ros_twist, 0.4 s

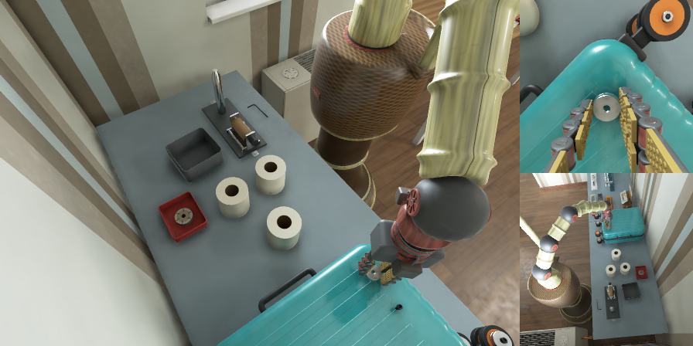R 389 651 233, 0 0 -100, -89 46 0, 30. Base. Camera 652 736 828, -17 -54 -83, -95 32 -2

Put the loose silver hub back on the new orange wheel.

twist: {linear: {x: -0.101, y: -0.048, z: 0.029}, angular: {x: 0.01, y: 0.00, z: 0.94}}
gripper: {position: 0.020}
cmd_vel: {linear: {x: 0.000, y: 0.000}, angular: {z: 0.000}}
